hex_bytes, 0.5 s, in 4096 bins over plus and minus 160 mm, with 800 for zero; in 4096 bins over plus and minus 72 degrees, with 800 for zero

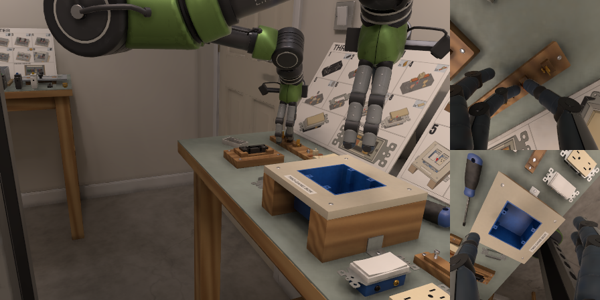R 207 133 514, -1 100 0, -48 -1 -88, 126, tips 0 -75 146, 12 74 147, -12 74 147. L 175 274 966, 0 100 0, 38 0 93, 21, tips 0 6 144, 12 -49 147, -12 -13 147. Base. Camera 310, 1 32 95, 100 -2 0

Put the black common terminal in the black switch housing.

800800800800800800000800800800800800800800800800800800800800800800DEF8008008008008008008008517EF800800800
